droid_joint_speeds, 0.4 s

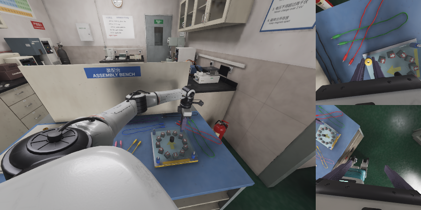R joints 150 32 -101 85 -39 115 -120, 336 -163 525, 0 0 -100, 0 -100 0, 128. L joints 72 43 -71 55 -104 87 -27, 579 407 64, 0 0 -100, -61 -80 0, 26. Torso joints 404. Base. Head 54 32. Camera 123 72 575, 50 68 -53, 81 -59 0

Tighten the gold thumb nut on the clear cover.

[0.00, 0.00, 0.00, 0.00, 0.00, 0.00, 0.00, 0.00, 0.05, 0.00, -0.10, -0.01, 0.07, -0.03, -2.07, 1.00, 0.000, 0.000, 0.000, 0.000, 0.00, 0.00]
